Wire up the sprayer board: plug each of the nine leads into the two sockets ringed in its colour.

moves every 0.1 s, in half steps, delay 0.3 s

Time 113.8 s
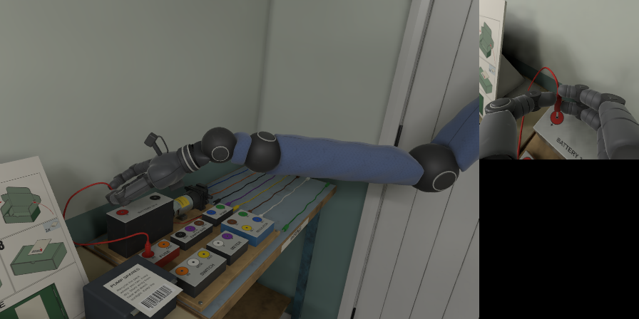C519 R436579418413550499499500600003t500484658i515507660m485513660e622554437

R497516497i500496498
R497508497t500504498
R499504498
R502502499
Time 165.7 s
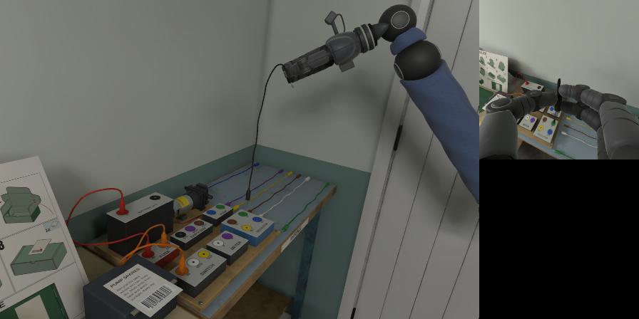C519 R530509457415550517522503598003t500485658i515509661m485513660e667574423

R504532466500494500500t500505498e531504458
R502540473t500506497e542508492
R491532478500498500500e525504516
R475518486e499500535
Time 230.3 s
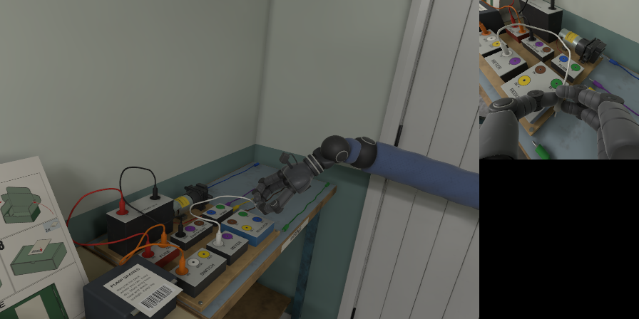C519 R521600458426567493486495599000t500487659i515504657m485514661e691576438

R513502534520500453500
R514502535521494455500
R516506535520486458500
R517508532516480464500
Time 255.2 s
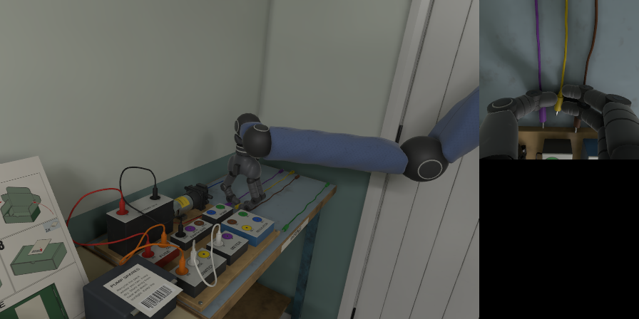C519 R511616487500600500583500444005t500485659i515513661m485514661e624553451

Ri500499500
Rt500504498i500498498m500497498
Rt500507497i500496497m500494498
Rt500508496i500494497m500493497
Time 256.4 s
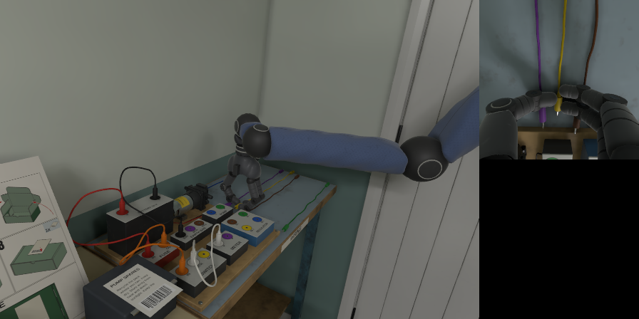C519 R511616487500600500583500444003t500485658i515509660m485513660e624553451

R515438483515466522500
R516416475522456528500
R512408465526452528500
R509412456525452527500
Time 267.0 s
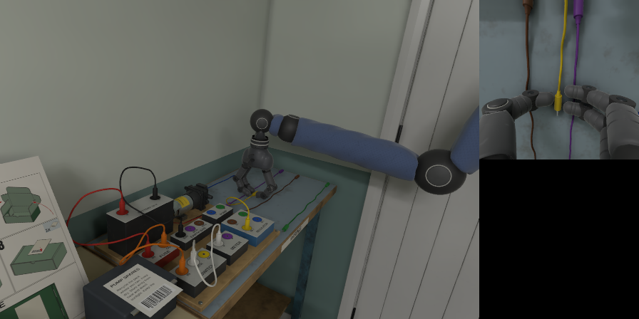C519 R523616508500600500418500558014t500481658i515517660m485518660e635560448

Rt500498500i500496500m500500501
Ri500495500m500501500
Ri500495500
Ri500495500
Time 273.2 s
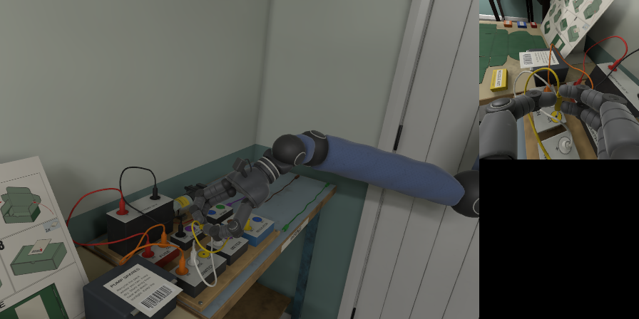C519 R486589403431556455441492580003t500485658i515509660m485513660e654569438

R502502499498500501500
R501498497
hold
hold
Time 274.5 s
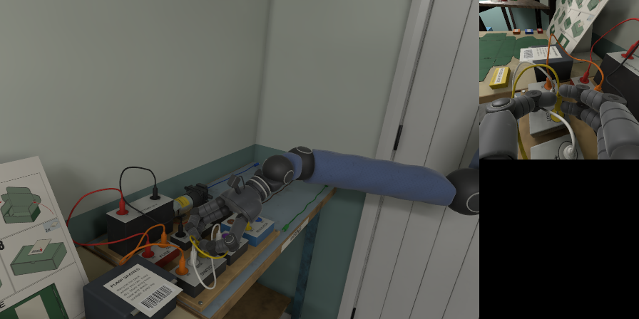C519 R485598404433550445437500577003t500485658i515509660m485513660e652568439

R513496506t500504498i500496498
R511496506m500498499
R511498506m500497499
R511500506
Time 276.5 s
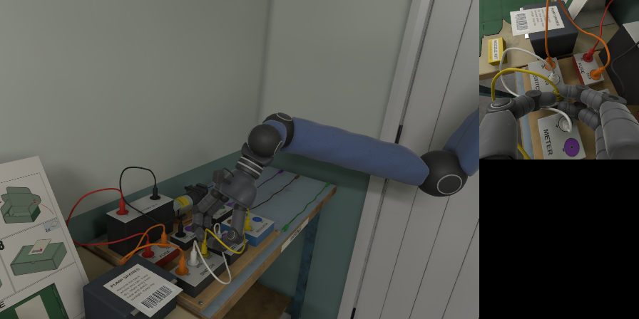C519 R490599408459585466437500577001t500484660i515508660m485508658e632559445

R504528499
R504532499
hold
hold
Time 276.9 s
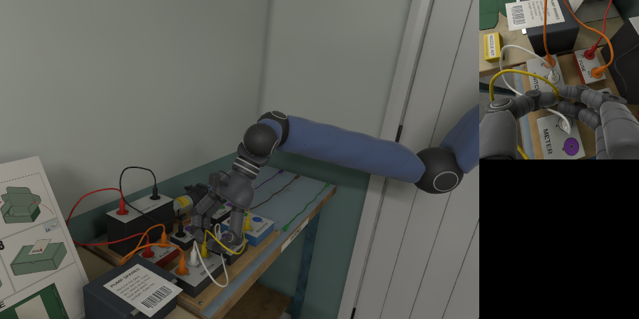C519 R490601408461586468437500577002t500484659i515508658m485508658e630558444

hold
R506518500t500507497i500497502m500501500
R506510500t500502498i500503503m500505501
R506506500t500497499i500510504m500510502
R506504500t500495500i500513504m500511502
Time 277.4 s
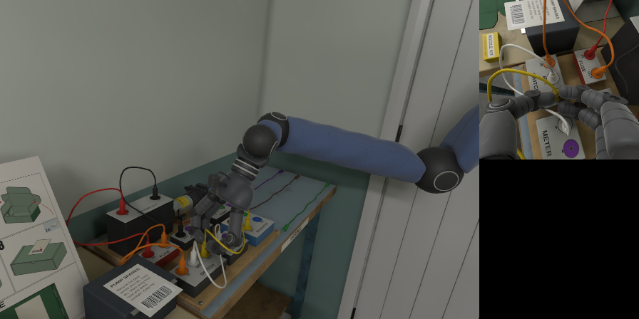C519 R489601408461586468437500577002t500483659i515508656m485508658e630558445

R506502500t500494501i500514505
R506498498t500497500i500515506
R508484499t500499500i500505502
R513474506i500500499
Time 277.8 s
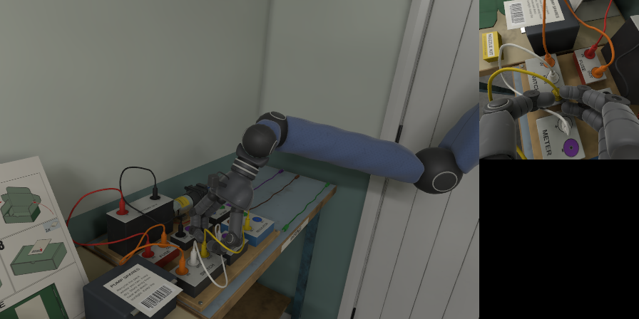C519 R490601408461587469437500577010t500481658i515511655m485517660e630558444

R512472508i500498499
R512470508500502500500
R516456524496518501500i500499500
R520444541495536504500
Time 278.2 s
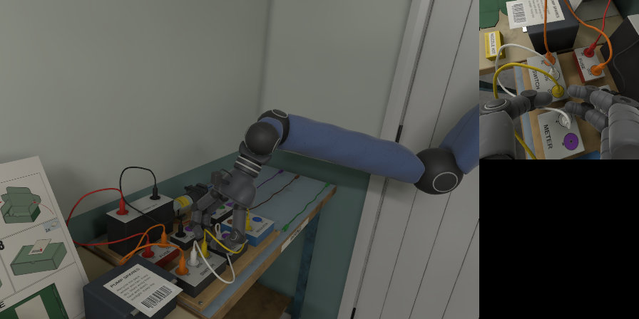C519 R491599409461587469437500577021t500478659i515523661m485521660e630558444

R521452548493548505500
R517466545491556506500
R515480544491558504500
R511486545490560502500
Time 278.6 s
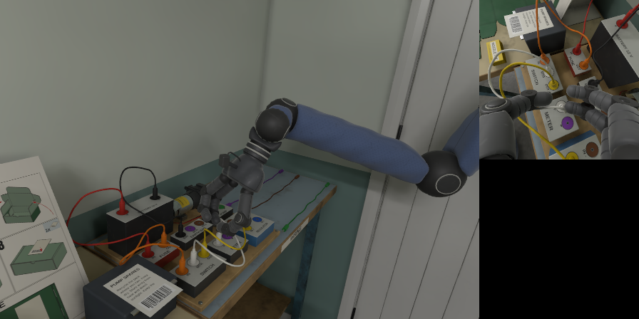C519 R494591415456585473448501585021t500478659i515521660m485521661e634560444

R509490546490560502500
R509492546489560500500e543508543
R509494546491560499500e530502544
R507496545492560497500e520498541
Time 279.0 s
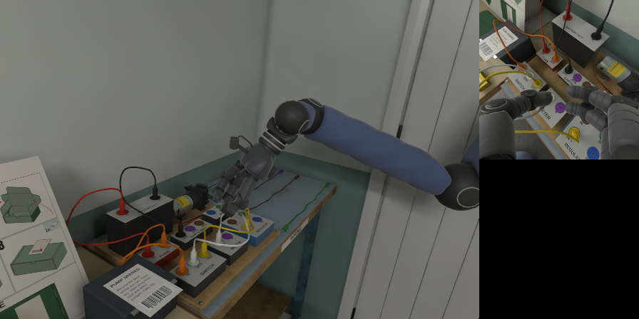C519 R497585426445583488489507599021t500478659i515521660m485521660e647567440

R506498543492560497500e507494546
R506498543492560497500e494486556
R506502543492560495500e480478564
R504502543493560494500e467470564
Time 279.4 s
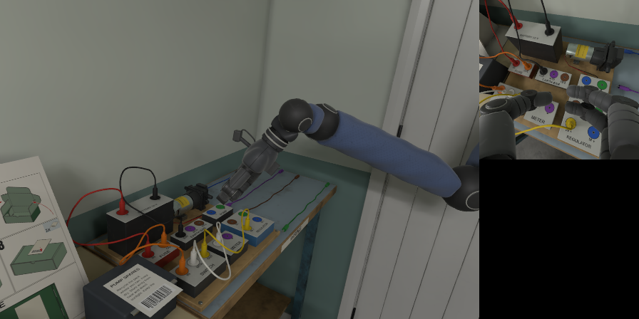C519 R498585436445584504528514595020t500478659i515521660m485521660e654568445

R503504546493560494500
R506506547491564493500
R503506546493560494500e441458551
R502508544493558494500e434456545
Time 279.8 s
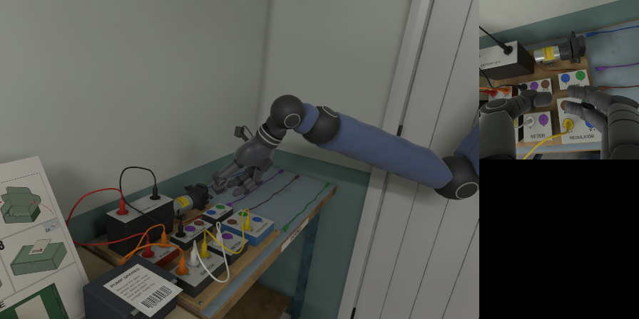C519 R499585448456587522571518568020t500478659i515521660m485521660e651565455

R503510551492560495500e436456534
R503514552490560495500e441460519
R503518557488558496500e445466508
R503524563486558497500e452476493
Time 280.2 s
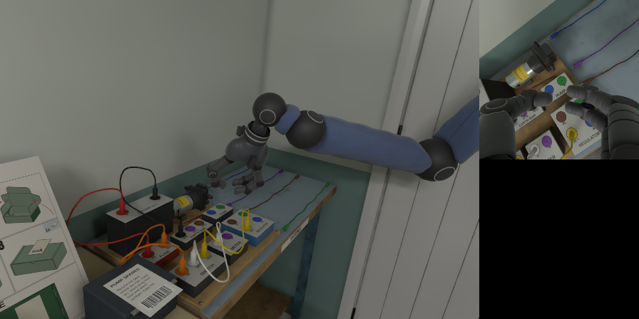C519 R501588459473591533595518527020t500478659i515521660m485521660e639556467

R504536569480554497500
R503546574471550498500
R505558562462538496500e456504416
R505560545457522495500e441490414
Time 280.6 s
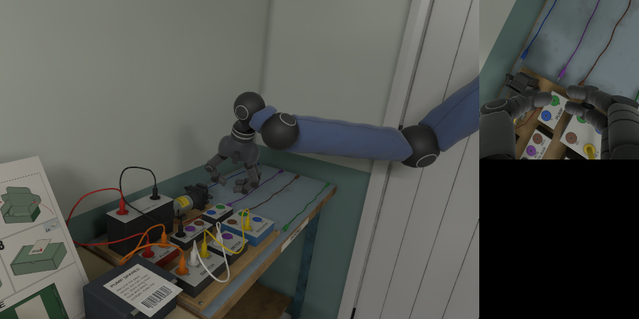C519 R501593472491594531597516481020t500478659i515521660m485521660e629549470

R504546520471510498500e453486441
R503522503491502499500
R504506499
hold
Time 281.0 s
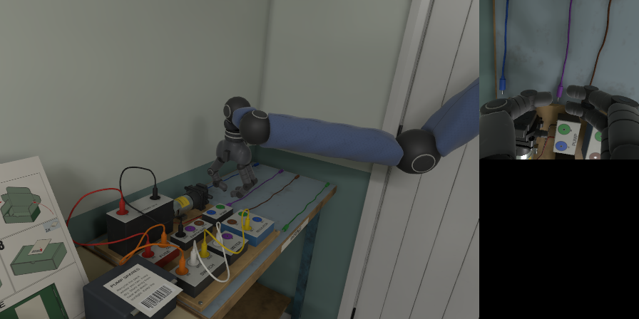C519 R502605486500600504587502451020t500478659i515521660m485521660e620549454

hold
hold
hold
hold
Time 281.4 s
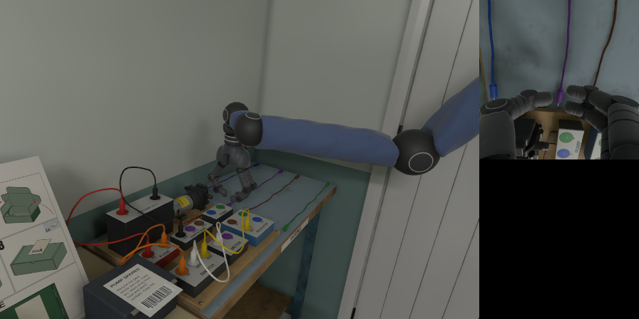C519 R502609487500600500586500450020t500478659i515521660m485521660e618549451

R501494497
hold
hold
hold
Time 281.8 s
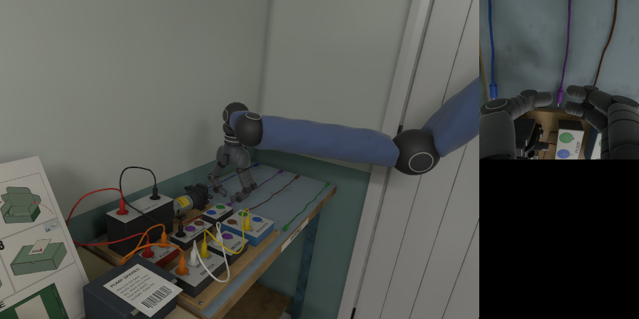C519 R502609487500600500587500450020t500478659i515521660m485521660e618549451

R504508494500506500500
R505522492500512500500
R506526493500512500500
R503522497500510500500
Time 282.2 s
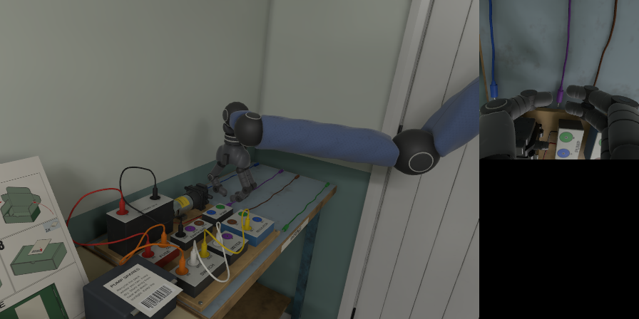C519 R502609487500600500586500449020t500478659i515521660m485521660e618549451

R502516499
R502512499
R503504497
hold
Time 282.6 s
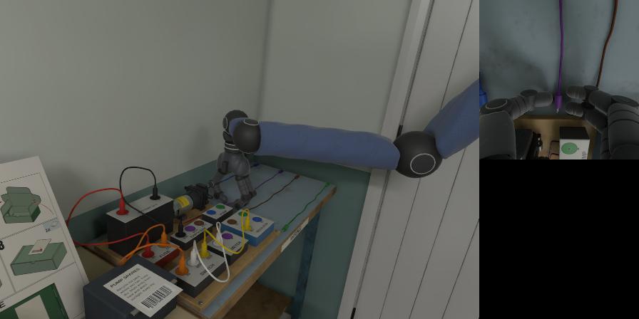C519 R502615486500600500582499442020t500478659i515521660m485521660e617549447

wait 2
Rt500505500i500495500m500495500
hold
Ri500495500m500495500
Rt500503500i500495500m500495500
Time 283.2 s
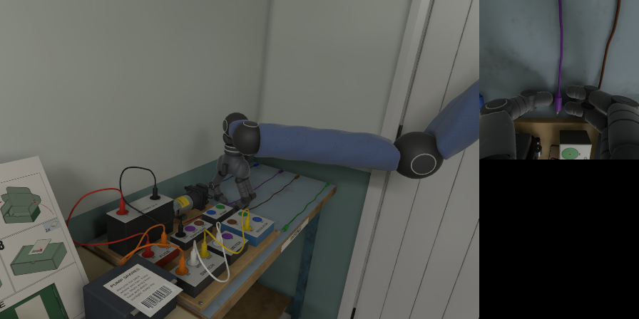C519 R503616486500600500582500442020t500478658i515521660m485520660e617549446

Rt500503500i500495500m500495500
Rt500503500i500495500m500495500
Rt500498500i500495500m500501500
Ri500495500m500501500
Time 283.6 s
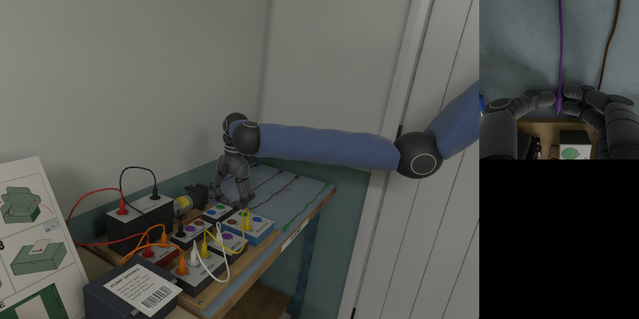C519 R503616486500600500582500442009t500483658i515515660m485515660e617549446

Ri500495500
Ri500495500
Ri500495500
Ri500495500
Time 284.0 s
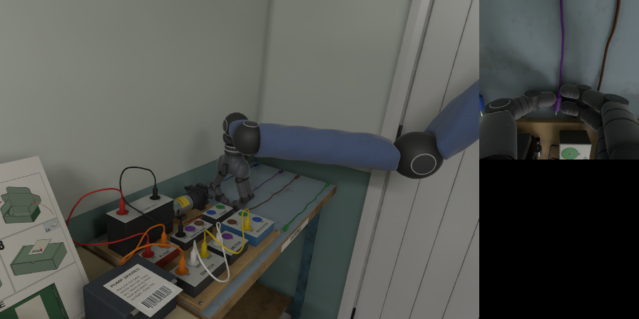C519 R503616486500600500582500442007t500482658i515510660m485513660e617549446

Rt500503499i500499499m500498499
Rt500506498i500497498m500496498
Rt500509496i500495496m500494497
Ri500495497
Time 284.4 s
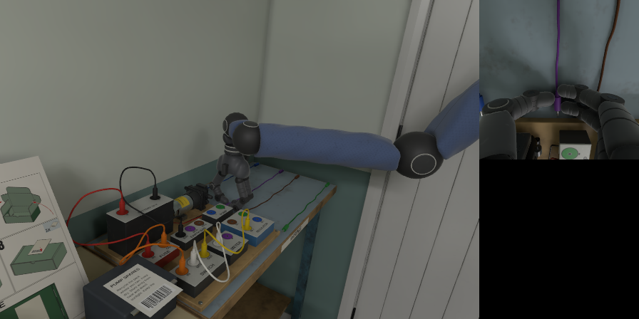C519 R503616486500600500582500442006t500481659i515506660m485514660e616549446

Rm500494498
Rt500507497
Ri500494497
Rm500494497
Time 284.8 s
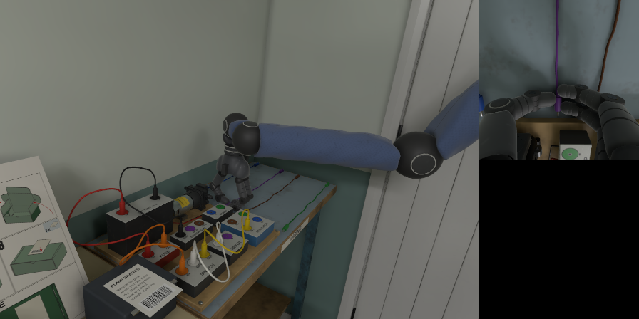C519 R503616486500600500582500442003t500484658i515506660m485513660e616549446

hold
R502494499
R501486497
R502468499
R504448500500496500500
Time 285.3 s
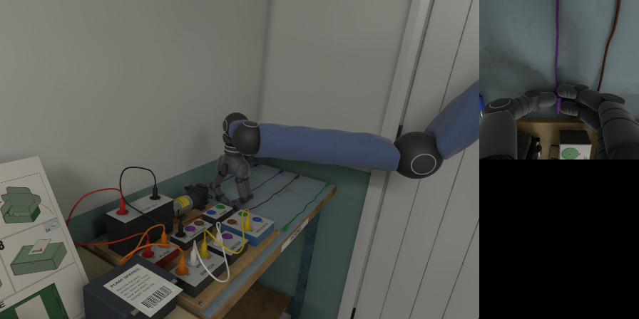C519 R503616486500600500582500442003t500484658i515507660m485512660e617549446

R508426505497490499500
R514408508496484500500
R518396512494480500500
R521392515494478502500e518492551
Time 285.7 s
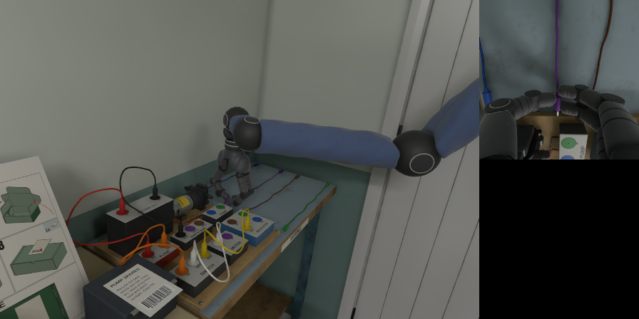C519 R503610486500600500582500443003t500484658i515507660m485512660e618549451

R522392517496478506500e523506521
R524400518499478509500e526522485
R527402520502478512500e523528465
R531398524508476516500e526524473
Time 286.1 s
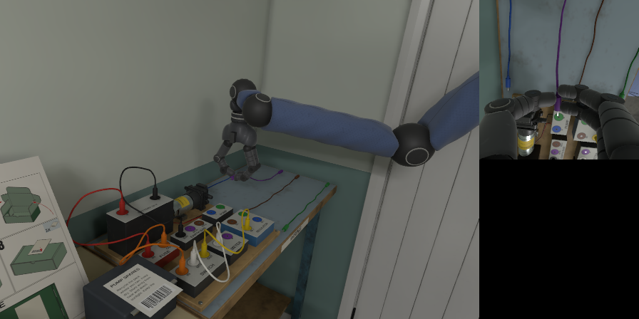C519 R506589488500600498590499456003t500484658i515507660m485512660e623547465

R533394530515474522500e529518493
R536394531519474527500e534518504
R535396529524474529500
R534398526529472531500
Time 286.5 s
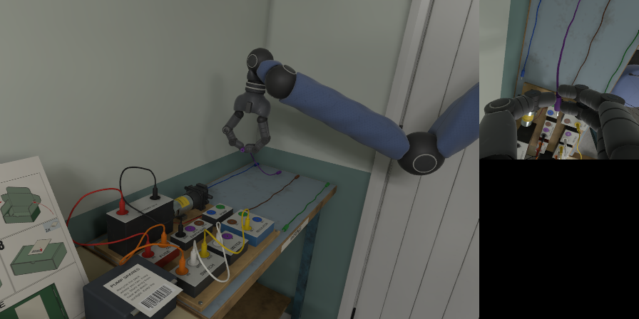C519 R511568493490600499596509472003t500484658i515507660m485512660e630553462

R530406523535474534500
R527416520538474537500
R523430515542474535500
R519446510545476534500
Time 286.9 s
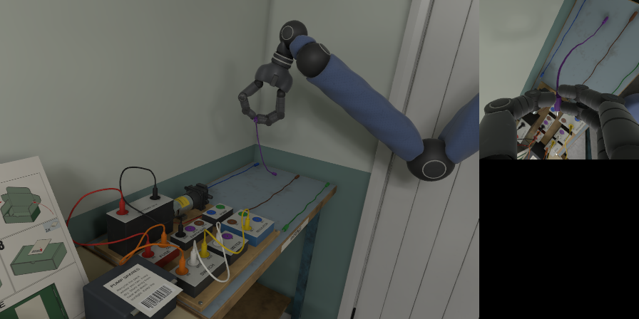C519 R517548500471595511595530492003t500484658i515507660m485512660e639557464

R516460507547478531500
R511472502548478529500
R509478501548478524500e553538389
R510486498546480519500e551528405
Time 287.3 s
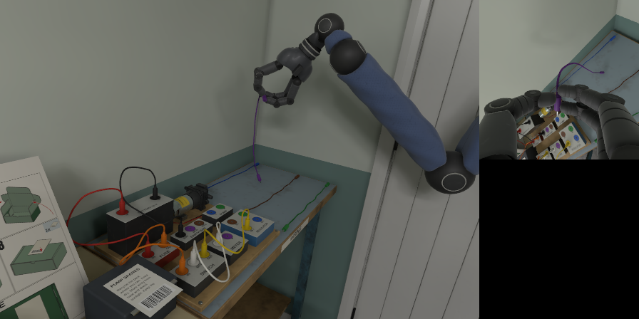C519 R522530504441575529581553526003t500484658i515507660m485512660e653565458

R509488496546480512500
R505486492543480507500
R504480488539480500500
R503472486534480493500
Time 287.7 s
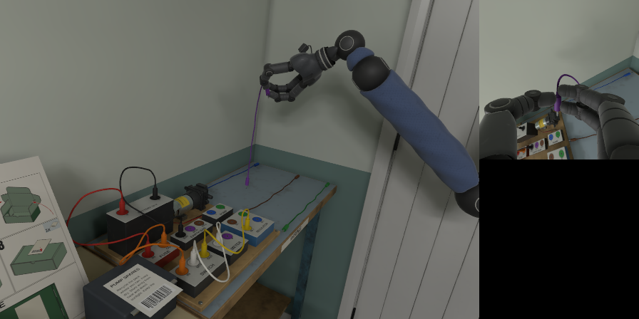C519 R523524505424552539565551557003t500484658i515507660m485512660e665572440

R504468483532482488500
R502472484526482485500e497492542
R502480489521482481500e478494511
R501486491516484481500t500505498i500496498m500496499e457498478
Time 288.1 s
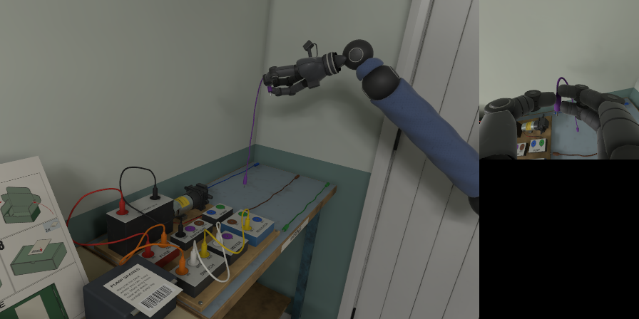C519 R524520504418541541554531578003t500484658i515507660m485512660e674573444

R496494491513486484500t500503499i500497498m500498499e447500452
R495508491509490486500e456504447
R494526490506492489500i500496498m500497499e480502465
R491544488503494492500e515504500
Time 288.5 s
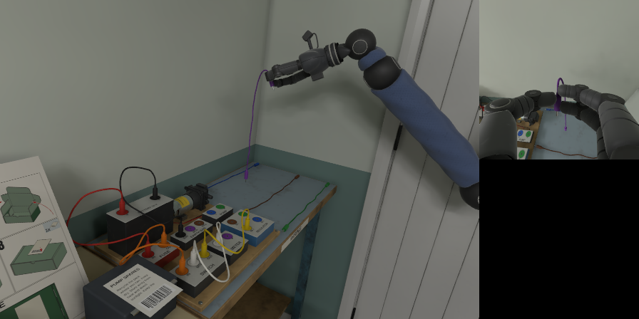C519 R524516501419545538546509588003t500484658i515507660m485512660e673571452

R493550488502496495500e534502521
R495532481502496499500e518504497
R491508467500494500500e495506472
R486500441500488500500e478506449
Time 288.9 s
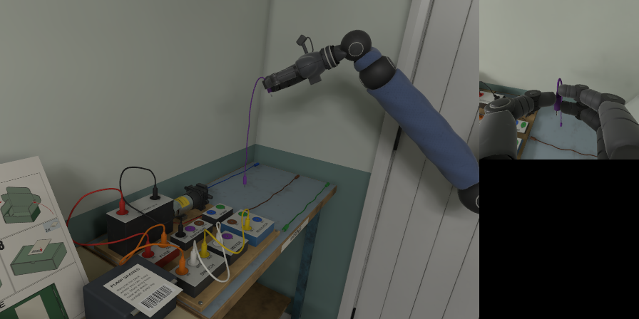C519 R522523500421550535541501591003t500484659i515507661m485512660e671572449

R481502424500484500500
R478510416500482500500
R475516415500482500500e478506427
R476522417500482500500e487504439
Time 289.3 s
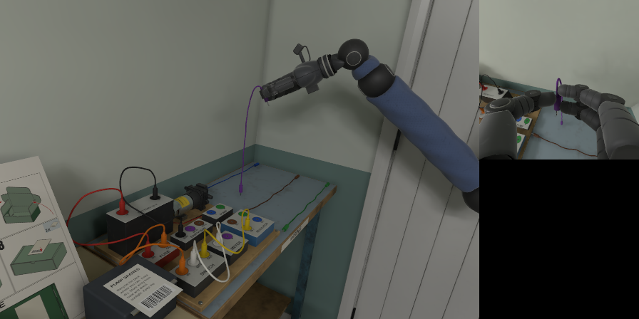C519 R520527493419550531535500594003t500484659i515507661m485512660e673572447

R477526419500480500500e490504442
R478532421498480501500e494504446
R478538421498480501500
R478544423500480500500
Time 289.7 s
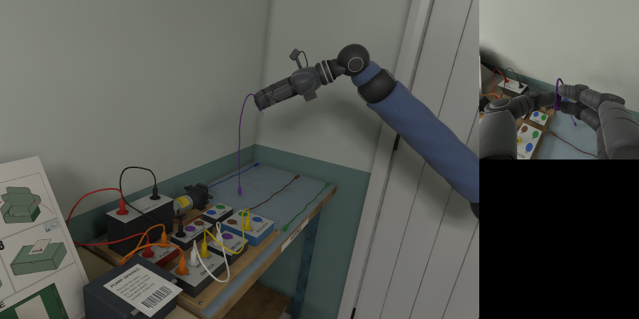C519 R515531474416550520523499597003t500484659i515507661m485512660e670574434

R480550426500480500500
R480556433500480500500e509502484
R482558436500482500500e510502494
R480562439500482500500
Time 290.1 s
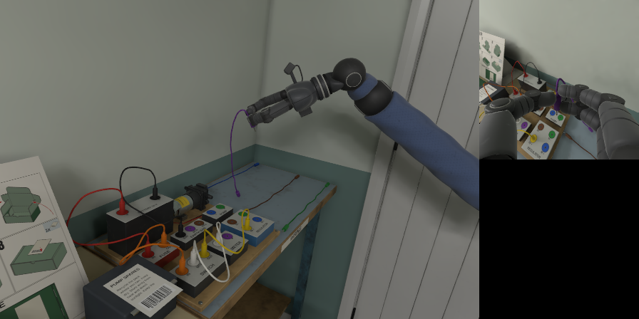C519 R509540457414550507508500600003t500484659i515507661m485512660e670575424

R481568441498480501500
R483572446498480501500
R486574452500480500500
R485578456500480500500
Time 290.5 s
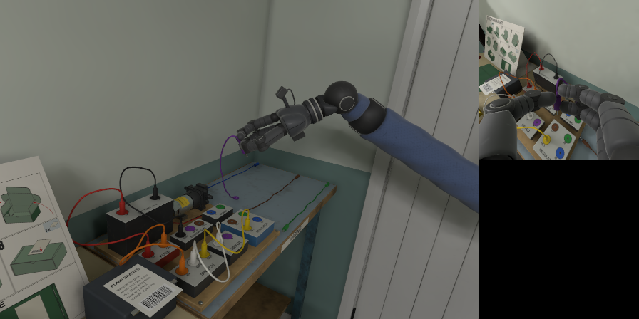C519 R504554443414550495494500600003t500484659i515507661m485512660e673575421

R487580462500482500500
R490582468500482500500e499500524
R489580472500482500500
R492568480500484500500
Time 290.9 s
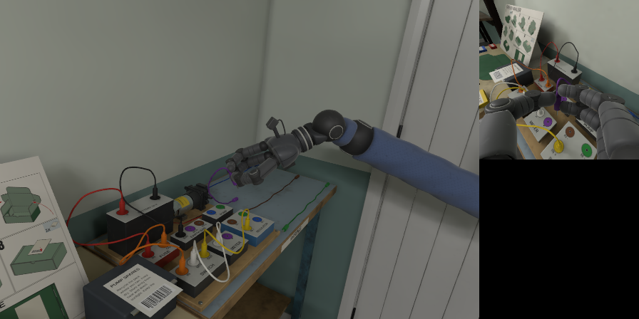C519 R500571432415550482480500598003t500484659i515507661m485512660e674575421

R495552487500488500500
R499534492500492500500
R500518494500496500500
R501506497
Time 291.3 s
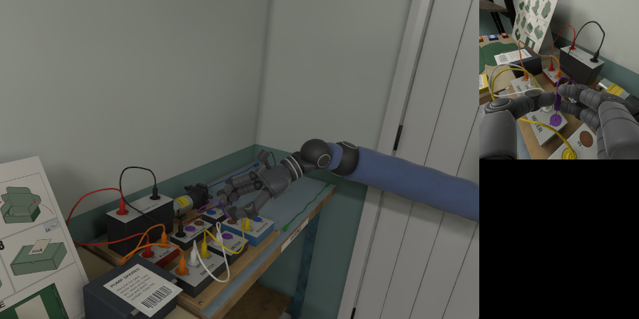C519 R498587426418550473468500595003t500484659i515507661m485512660e674575425

hold
hold
R502498499
R501508502
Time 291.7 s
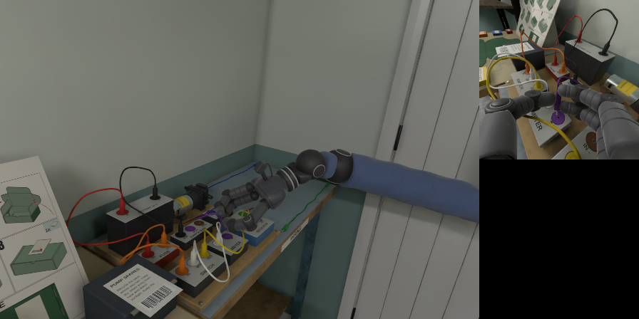C519 R497594424419550468464500593003t500484659i515507661m485512660e673575427

R501516504t500504498
R501514502
R497510499
R499506496
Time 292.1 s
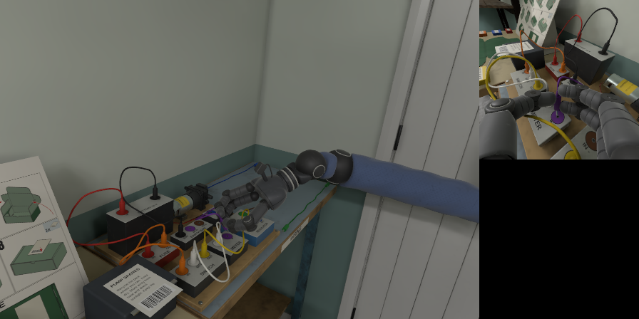C519 R497595425419550468464500593003t500484659i515507661m485512660e673575427

R500502496
R506500500
R511498502
R514498503
